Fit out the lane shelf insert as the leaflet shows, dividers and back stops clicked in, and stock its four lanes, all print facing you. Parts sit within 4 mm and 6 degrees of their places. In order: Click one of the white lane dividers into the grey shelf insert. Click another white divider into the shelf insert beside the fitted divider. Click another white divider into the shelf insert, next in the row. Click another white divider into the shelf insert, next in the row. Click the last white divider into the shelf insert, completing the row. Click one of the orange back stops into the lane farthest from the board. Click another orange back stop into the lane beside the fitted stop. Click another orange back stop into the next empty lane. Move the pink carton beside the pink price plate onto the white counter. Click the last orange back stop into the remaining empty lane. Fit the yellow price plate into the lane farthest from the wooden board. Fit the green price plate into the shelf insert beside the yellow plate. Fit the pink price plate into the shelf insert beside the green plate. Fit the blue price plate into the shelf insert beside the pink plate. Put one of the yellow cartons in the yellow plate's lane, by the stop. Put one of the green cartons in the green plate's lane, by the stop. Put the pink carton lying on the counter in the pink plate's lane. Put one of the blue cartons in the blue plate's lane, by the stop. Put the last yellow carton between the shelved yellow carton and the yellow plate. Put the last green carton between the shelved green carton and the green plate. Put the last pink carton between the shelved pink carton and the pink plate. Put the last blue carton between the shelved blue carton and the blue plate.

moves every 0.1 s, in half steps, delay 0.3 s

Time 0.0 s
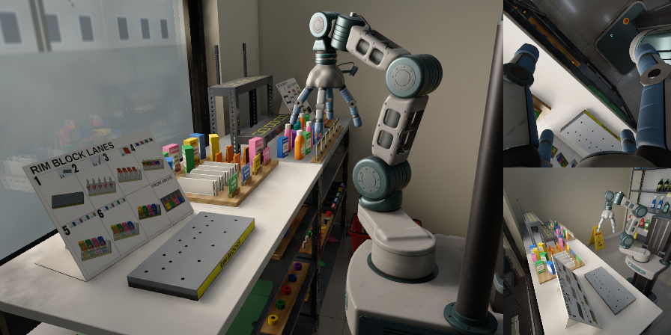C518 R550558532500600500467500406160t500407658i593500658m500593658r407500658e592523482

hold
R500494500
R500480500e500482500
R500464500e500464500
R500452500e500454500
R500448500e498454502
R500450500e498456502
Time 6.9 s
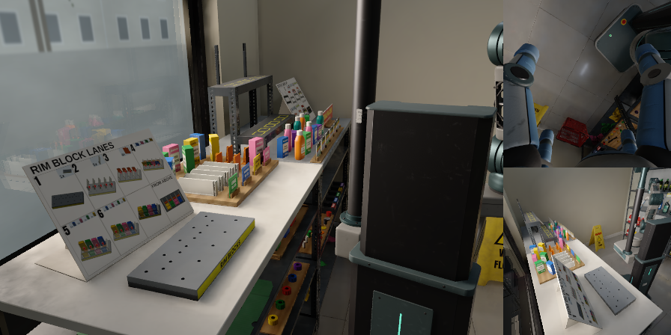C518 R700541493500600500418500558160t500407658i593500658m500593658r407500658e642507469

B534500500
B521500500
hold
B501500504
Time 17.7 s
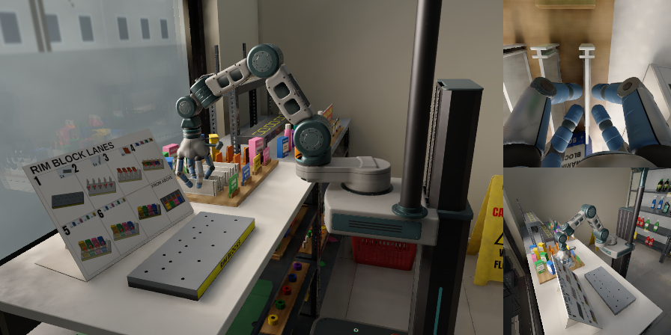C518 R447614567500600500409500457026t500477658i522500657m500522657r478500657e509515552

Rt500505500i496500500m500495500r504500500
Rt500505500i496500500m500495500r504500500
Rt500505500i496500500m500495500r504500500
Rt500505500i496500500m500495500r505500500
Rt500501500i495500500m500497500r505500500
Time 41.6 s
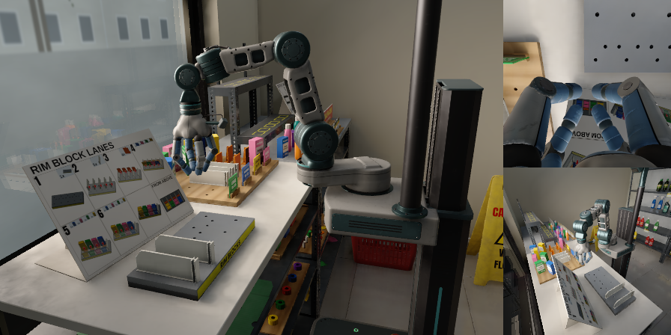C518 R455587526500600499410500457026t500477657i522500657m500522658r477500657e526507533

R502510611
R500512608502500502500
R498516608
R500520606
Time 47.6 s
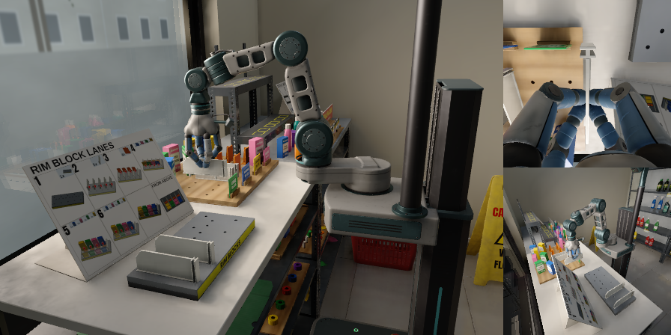C518 R458592549499600500409500458004t500489656i511500656m500511656r488500656e527507541

R506498388
R506502388
R506508390
R504512390
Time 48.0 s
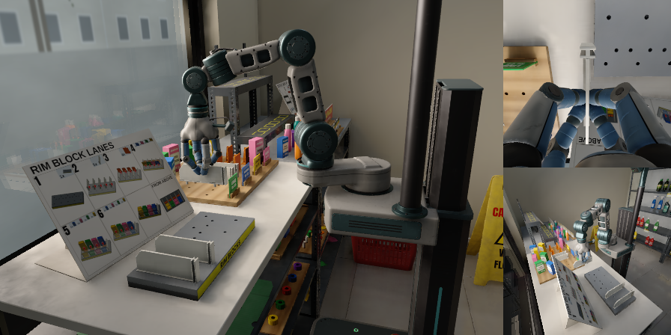C518 R459590528500600500409500458004t500489656i511500656m500511656r488500656e529506532

R504516390
R504524392
R506532396
R504542414
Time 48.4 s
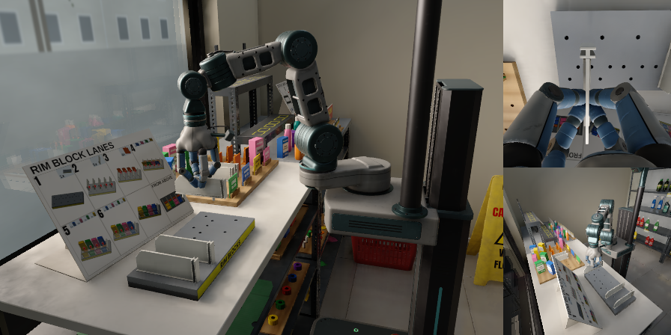C518 R461591501500600500409500458004t500489656i511500656m500511656r488500656e527507522

R504550436
R501548464
R501538484
R500520498
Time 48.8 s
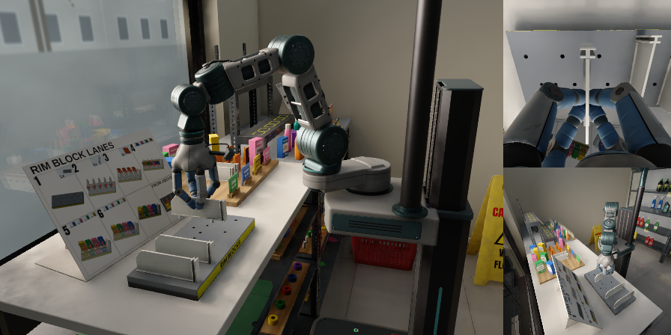C518 R462598480500600501409500458003t500489656i511500656m500511656r489500656e523510510

hold
hold
Rt500524484i463500469m499462469
hold
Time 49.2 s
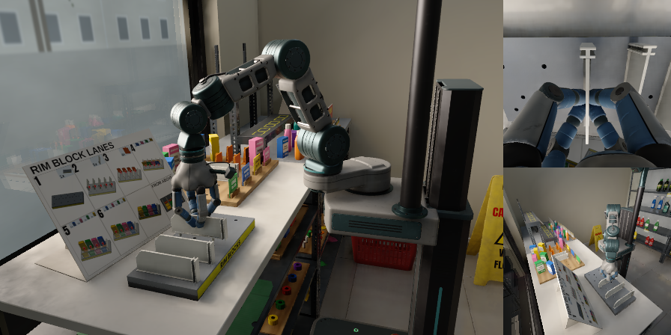C518 R462606474500600500409500458003t500489656i511500656m500511656r489500656e520512506

hold
R500500500
R500502500500500502500
R500504500498498502500
R502508502498498502500
R500510502
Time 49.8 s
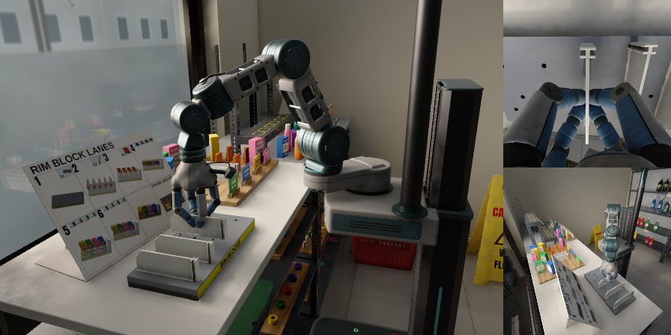C518 R462606475500600500409500458004t500489656i511500656m500511656r489500656e520512507

R500510500
R500510500
R500510500
R500510502
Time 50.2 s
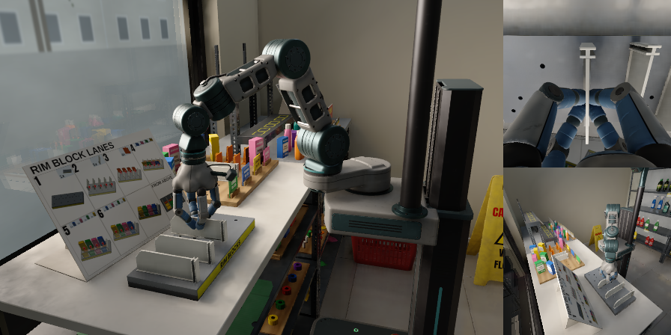C518 R462608475499600499410498457003t500489656i511500656m500511656r489500656e520512507

R502510500
R502510500
R500510500
R500510500
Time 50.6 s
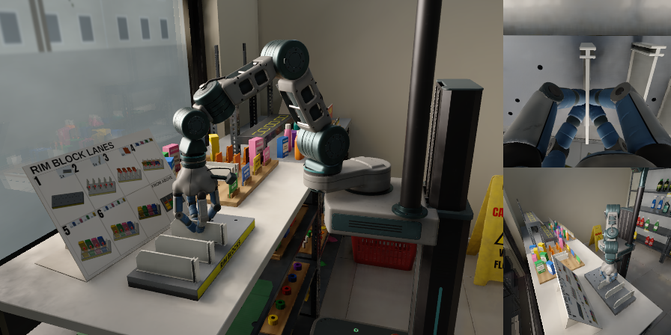C518 R462610475499600499410498457003t500489656i511500656m500511656r489500656e520513506

R500510500
R500512500
hold
hold
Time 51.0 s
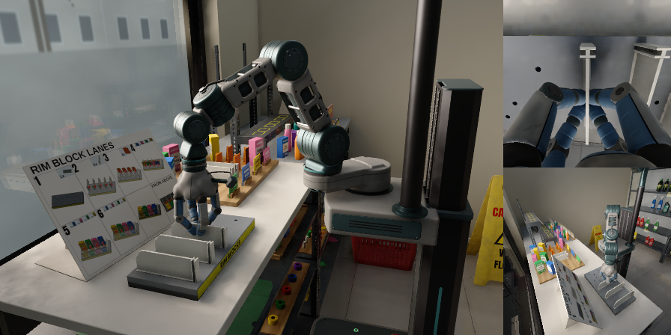C518 R462612475498600499410498457003t500489656i511500656m500511656r489500656e519513506

R500504500
R500498500t500524485m499462469
R500496500
Rm499461469
Rm499461469
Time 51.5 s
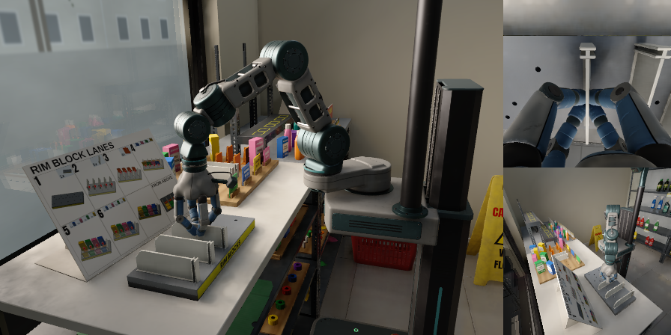C518 R462612475498600499410498457003t500489656i511500656m500511656r489500656e519513506

Rm499461469
Rm499461468
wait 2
R500498500t500513493i479500486m499478486r521500486
Rt500501500i501500500m500500501r501500500
Rt500498500i502500500m500502500r498500500
Rt500496500i504500500m500504500r496500500
Rt500492500i507500500m500509499r492500500
Rt500491500i509500500m500510499r491500499
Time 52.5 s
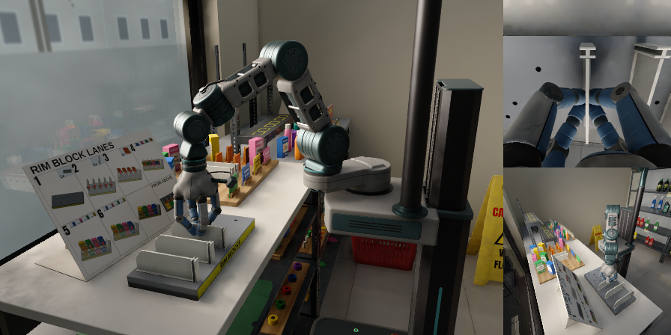C518 R462612475499600499410498457005t500488657i512500656m500512657r487500657e519513506

Ri507500501m500507500r493500500
Rt500498501i503500501m500503501r497500501
hold
hold
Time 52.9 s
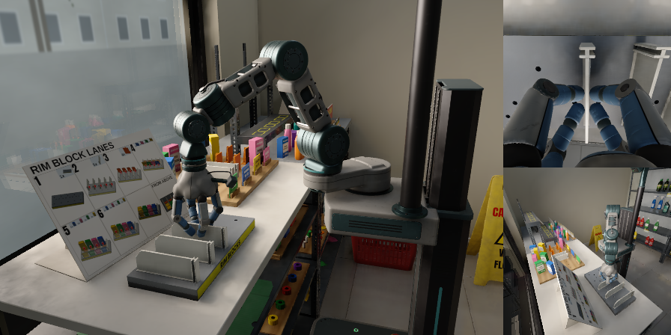C518 R462612475498600499410498457021t500480657i519500656m500520657r480500657e519513506

R500490500
R500474500
R500456504
R501442510
R499438530
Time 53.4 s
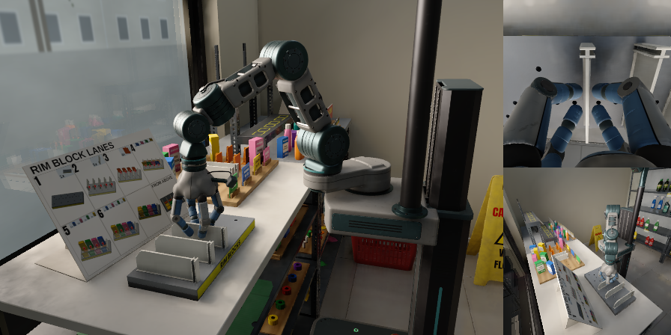C518 R462611475499600499410498457026t500478658i523500657m500523658r477500658e519513506

R498442560e529484535
R498452588
R498462602
R498472610
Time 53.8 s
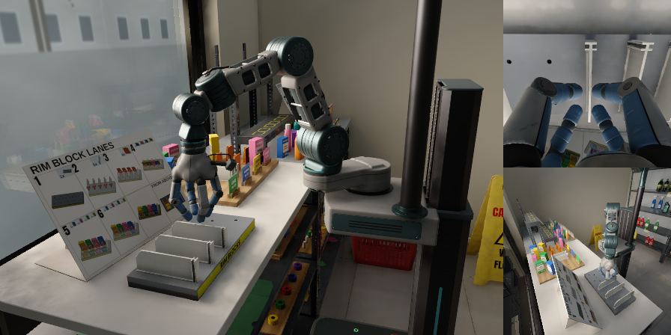C518 R462602476498600499410498457026t500478658i523500657m500523658r477500658e523510510

R497480612
R499484612
R497484612
R497488614
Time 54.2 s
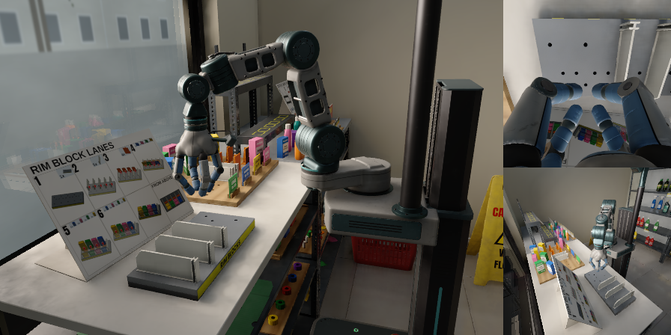C518 R462592495498600499410498457026t500478658i523500657m500523658r477500658e529507521

R497492614
R497494614
R497496614502500498500
R497498612
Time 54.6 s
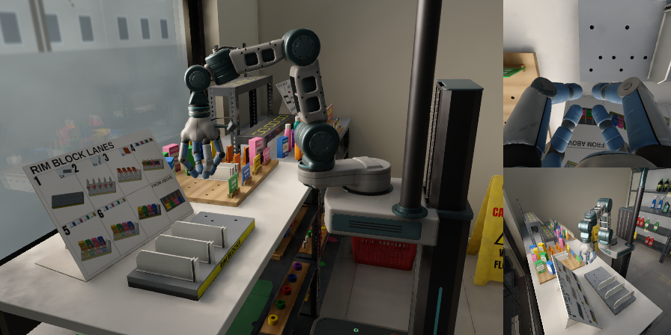C518 R461588522498600499410498457026t500478658i523500657m500523658r477500658e532506531

R497500612
R499504614
R499508614
R497510614
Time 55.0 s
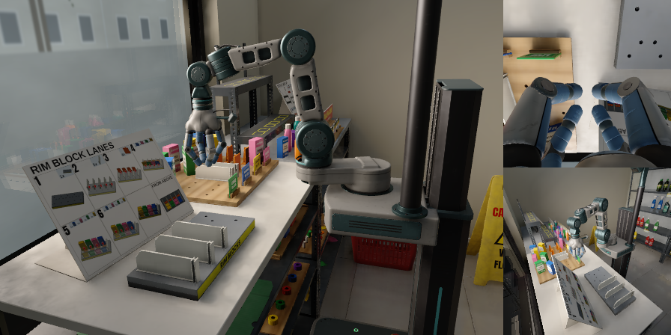C518 R460587546499600499410499457026t500478658i523500657m500523658r477500658e531506541

R497514612
R497520612
R498528610502502500500
R499538598
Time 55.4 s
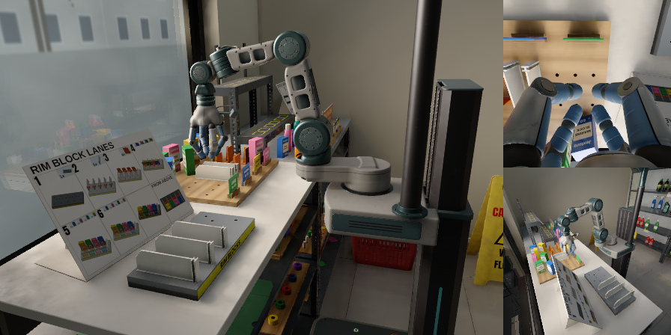C518 R460589571499600499410499457026t500478658i523500657m500523658r477500658e528507552

R498548580
R499550552
R500546524
R501532506
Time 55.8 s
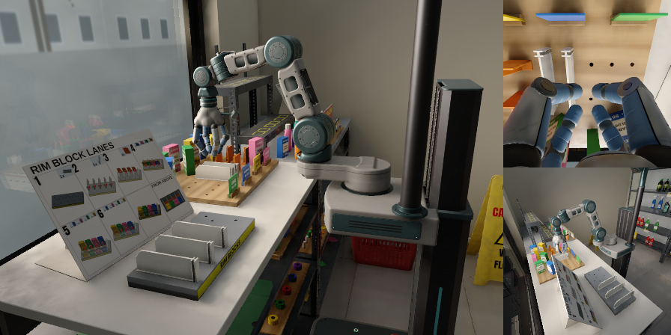C518 R460594591500600499409499458026t500478658i523500657m500523658r477500658e522510564

hold
R500502500
hold
hold
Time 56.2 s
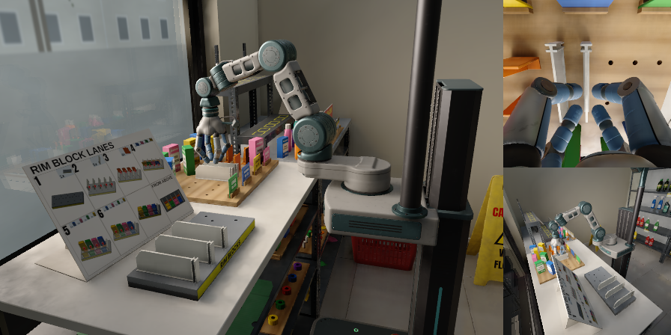C518 R459604601500600499409499458026t500478658i523500657m500523658r477500658e519513569

R500510500
R500522500500500498500
R498534500
R498538500
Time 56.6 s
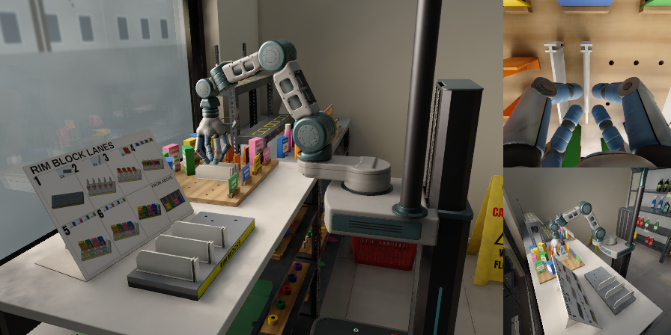C518 R459604601499600500409499458026t500478658i523500657m500523658r477500658e519513569

R500536500
R502526500
R500514500
R500504500
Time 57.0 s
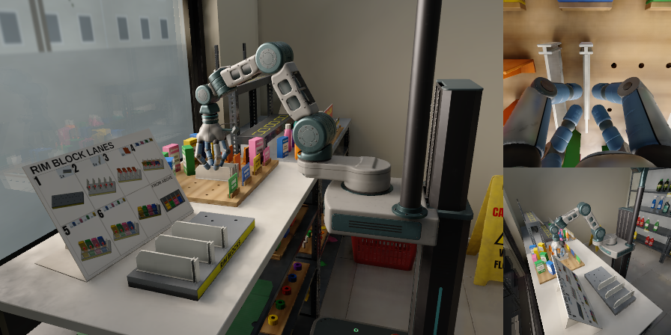C518 R459611601500600500409500458026t500478658i523500657m500523658r477500658e516514570

R500500500
hold
hold
Rt500505500i495500500m500495500r506500500
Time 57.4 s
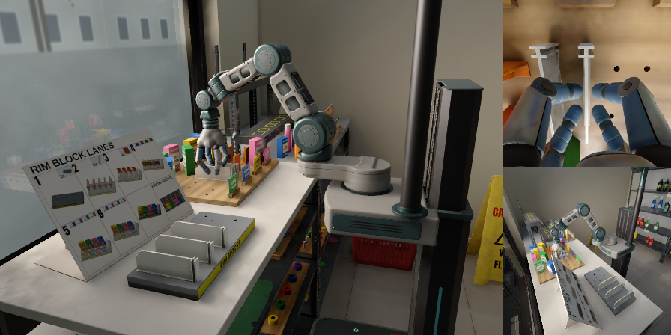C518 R459615601500600500409500458026t500478658i523500657m500523658r477500658e515515571

hold
Rt500506500i495500500m500494500r506500500
Rt500506500i495500500m500494500r506500500
Rt500506500i495500500m500494500r506500500
Rt500506500i495500500m500494500r506500500
Rt500502499i498500499m500497499r503500499
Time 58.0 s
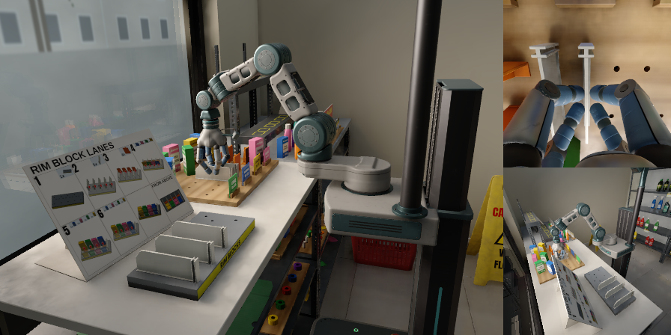C518 R459614601500600500409500458017t500483658i518500658m500518658r482500658e515515571

Rt500512493i483500490m500482489r518500489
Rt500522485i468500477m500467476r532500476
Rt500528480i460500468m500460467r540500467
Rt500526481i462500469r538500468
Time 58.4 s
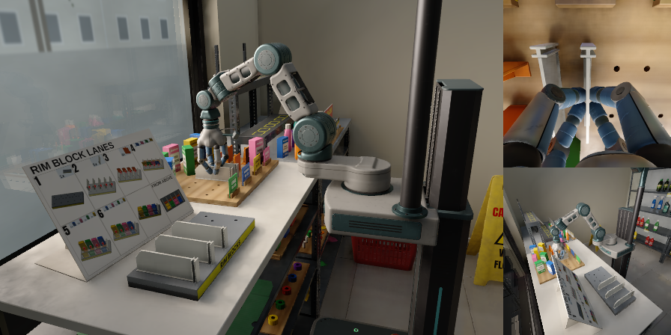C518 R459614601500600500409500458009t500487659i515500658m500515659r486500659e515515571

Ri463500470
Rm500462469
Rt500525482r537500469
hold
R500498500
R500484500
